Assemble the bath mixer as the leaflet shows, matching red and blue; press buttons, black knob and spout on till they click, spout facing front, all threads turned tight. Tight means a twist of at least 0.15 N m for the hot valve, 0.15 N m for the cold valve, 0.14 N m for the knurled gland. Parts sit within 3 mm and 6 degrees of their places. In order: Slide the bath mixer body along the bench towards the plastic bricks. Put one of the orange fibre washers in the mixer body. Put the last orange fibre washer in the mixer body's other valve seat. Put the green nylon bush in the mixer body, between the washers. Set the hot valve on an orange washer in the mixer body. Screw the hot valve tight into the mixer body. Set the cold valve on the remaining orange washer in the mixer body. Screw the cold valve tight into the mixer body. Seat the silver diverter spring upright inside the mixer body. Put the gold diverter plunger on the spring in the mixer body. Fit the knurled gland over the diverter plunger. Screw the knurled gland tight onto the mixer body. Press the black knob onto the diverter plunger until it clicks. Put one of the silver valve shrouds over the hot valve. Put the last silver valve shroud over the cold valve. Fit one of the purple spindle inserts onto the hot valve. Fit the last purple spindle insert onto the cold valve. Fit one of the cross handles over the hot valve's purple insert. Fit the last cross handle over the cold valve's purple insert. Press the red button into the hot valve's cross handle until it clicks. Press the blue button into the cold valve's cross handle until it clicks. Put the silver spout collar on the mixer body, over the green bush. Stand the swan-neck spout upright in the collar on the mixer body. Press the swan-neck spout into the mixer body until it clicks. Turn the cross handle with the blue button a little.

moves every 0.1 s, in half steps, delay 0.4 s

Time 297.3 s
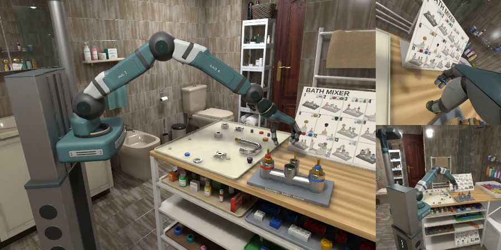C518 R591593482510599500599490502044t515518625i524577626m506577625e480502475

R503520617500484504500t500501500i500499500
R503520615500484504500
R501522613500484504500
R501524593500486504500
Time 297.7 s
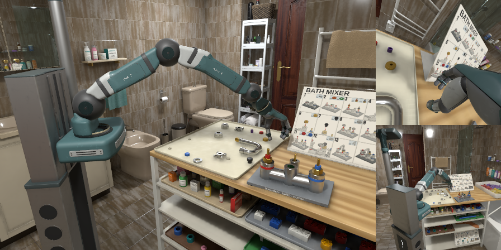C518 R592598505505600500599495516039t515519625i524574625m506574625e483508485

R500528558500492502500
R499522528
hold
R500502504500500500500
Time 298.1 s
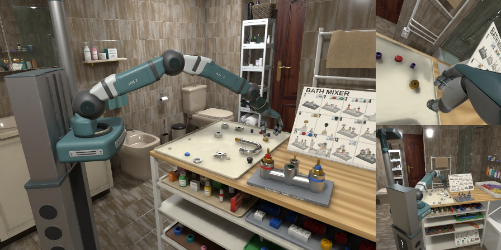C518 R592603529501600500596499527038t515520625i524573625m506573625e486518495

hold
hold
hold
R495510508500498500500
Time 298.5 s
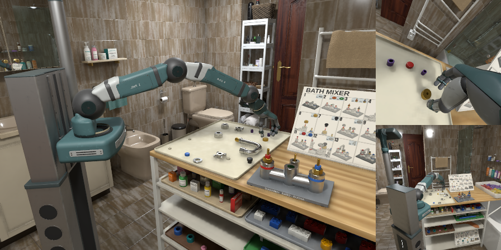C518 R592607537500600500595500531038t515520625i524573625m506573625e487524499

R490522515
R493530513500498500500
R498528504
R500518500
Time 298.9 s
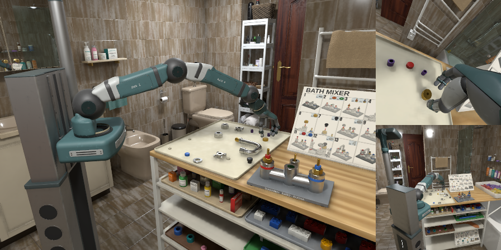C518 R592607537500600500595500531038t515520625i524573625m506573625e487524499

hold
hold
hold
Rt500505500i500495500m500495500
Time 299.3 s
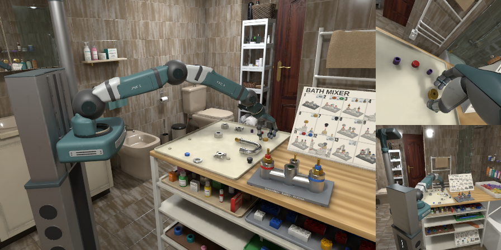C518 R591612539500600500595500532038t515520625i524573625m506573625e487527500

hold
Rt500505500i500495500m500495500
Rt500505500i500495500m500495500
Rt500505500i500495500m500495500
Rt500505500i500495500m500495500
